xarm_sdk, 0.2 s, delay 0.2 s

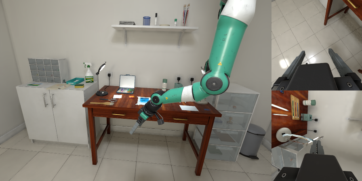R 87 -510 379, 42 -83 -36, 16 -32 93, 1. L 329 200 83, 48 0 -88, 0 -100 0, 80. Base. Camera 5 752 517, 50 -81 -31, -85 -53 4
right.set_servo_cartesian([87.4, -510.2, 379.3, 111.0, -0.1, 26.8])
right.set_gripper_position(14)
left.set_servo_cartesian([329.4, 199.9, 82.9, 180.0, -28.6, 0.0])
left.set_gripper_position(850)
base.move(0.0, 0.0, 0.0)

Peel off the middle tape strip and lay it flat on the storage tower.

right.set_servo_cartesian([87.7, -510.4, 379.5, 111.0, -0.1, 26.9])
right.set_gripper_position(0)
left.set_servo_cartesian([329.7, 199.6, 82.9, 180.0, -28.7, 0.0])
base.move(-84.4, -31.2, 0.0)
